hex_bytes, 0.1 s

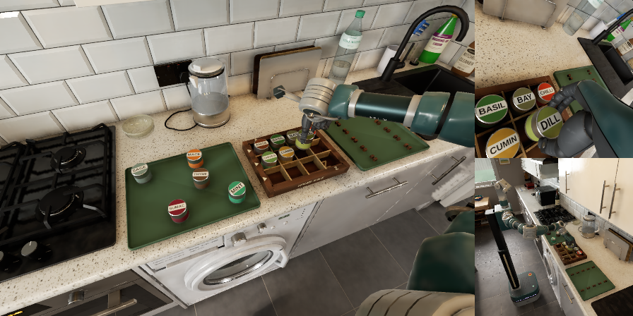R 224 479 521, 0 100 -1, 53 1 85, 45, tips 15 16 124, 24 76 125, 7 75 125, -10 43 56, -22 41 51. Base. Head -20 49. Camera 1506, 0 75 66, 100 0 0

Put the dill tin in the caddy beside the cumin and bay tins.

7FC7FF82B800800800AF0800800800800800800800800800800800800800800800800800800800800
